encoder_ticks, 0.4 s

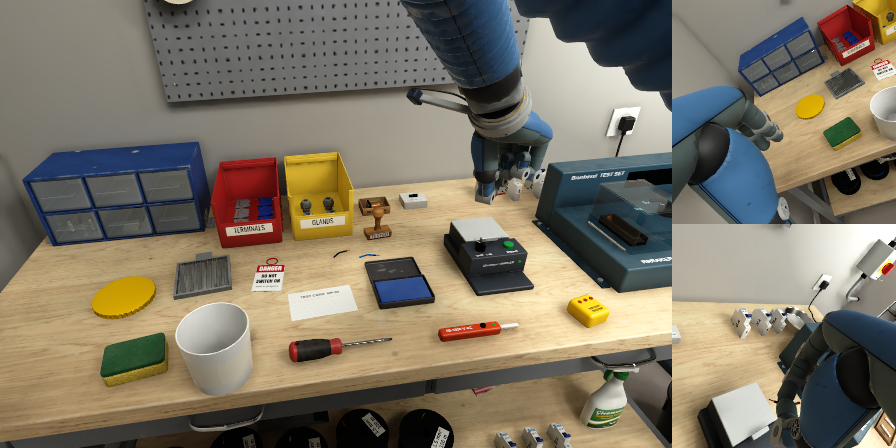R joints 125 -24 -57 123 46 -20 33, 457 -662 1046, 0 -9 -100, -14 -99 9, 0, tips 30 64 176, 35 83 178, 11 72 102, -18 69 91. L joints 124 39 62 98 102 46 -158, 733 145 1149, 0 0 -100, -82 57 0, 154, tips 26 17 196, 37 -167 198, 7 -168 200, -22 -169 194. Torso joints 293. Camera 263 99 1440, 52 -67 -53, -80 -60 -3
3466,1775,1401,3453,2577,1819,2421,0,30,64,176,35,83,178,11,72,102,-18,69,91,3453,2490,2752,3159,3204,2574,247,154,26,17,196,37,-167,198,7,-168,200,-22,-169,194,293

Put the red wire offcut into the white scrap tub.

3644,1775,1632,3508,2280,1955,2589,0,31,69,174,35,79,176,11,72,102,-18,69,90,3454,2491,2752,3160,3202,2572,248,154,26,17,196,37,-167,198,7,-168,200,-22,-169,194,293
